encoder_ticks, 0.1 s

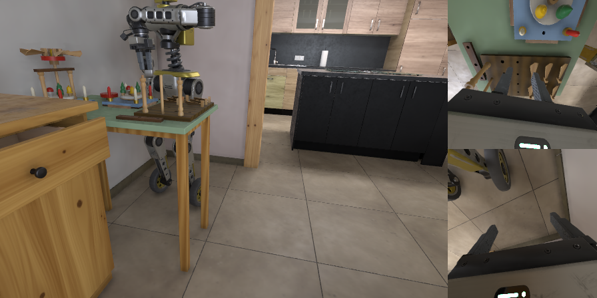R joints -32 16 -30 31 -33 2 -116, -143 -290 469, -7 5 -100, 6 -100 -5, 110. L joints 80 42 -86 113 -99 96 -16, 394 163 972, 0 10 -99, -100 -5 0, 40. Torso joints 465. Base. Camera 1265 1021 1032, -83 -42 -36, -47 88 4
1689,2228,1703,2406,1670,2066,723,110,2963,2527,1066,3335,918,3140,1863,40,465,0,0,2048

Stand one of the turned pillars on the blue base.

1689,2228,1703,2405,1670,2066,722,110,2968,2567,1087,3229,928,3116,1768,40,465,0,0,2048
